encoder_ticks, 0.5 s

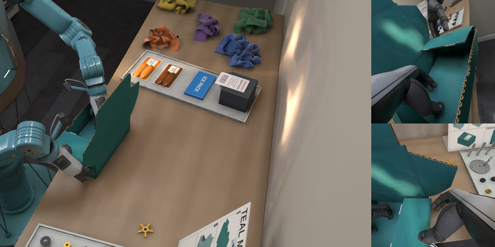R joints 31 13 -13 102 35 -102 64, 480 -129 942, -26 66 -71, 77 -31 -57, 65, tips 16 7 124, 21 87 125, 4 87 125. L joints 40 23 -51 100 37 -70 17, 465 46 880, -9 -3 -100, -78 62 5, 40, tips 15 -20 124, 21 -75 126, 4 -74 126. Torso joints 356. Base. Camera 960 -745 1883, -17 67 -72, 95 31 7
2396,2199,1900,3210,2450,890,2779,65,16,7,124,21,87,125,4,87,125,2506,2311,1463,3188,2473,1252,2239,40,15,-20,124,21,-75,126,4,-74,126,356,0,0,2048

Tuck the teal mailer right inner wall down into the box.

2382,2198,1885,3238,2421,899,2879,64,15,7,124,22,87,126,4,86,125,2506,2307,1460,3173,2478,1253,2235,47,14,-20,124,21,-74,125,3,-87,129,356,0,0,2048
